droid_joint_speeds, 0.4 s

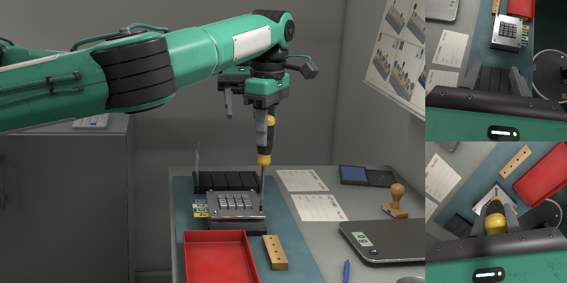R joints 106 13 -97 66 -77 94 -93, 695 -37 218, 2 -2 -100, -56 -83 1, 29. L joints 75 43 -57 77 112 -86 -58, 689 223 196, -1 -70 -71, -100 1 0, 52. Torso joints 489. Base. Camera 485 -1105 559, 10 95 -31, 100 -9 3

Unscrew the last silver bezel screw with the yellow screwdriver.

[0.04, -0.01, 0.03, -0.03, 0.02, 0.05, -0.07, 0.83, 0.00, 0.01, 0.00, 0.01, 0.00, 0.00, 0.00, 0.51, 0.000, 0.000, 0.000, 0.000]
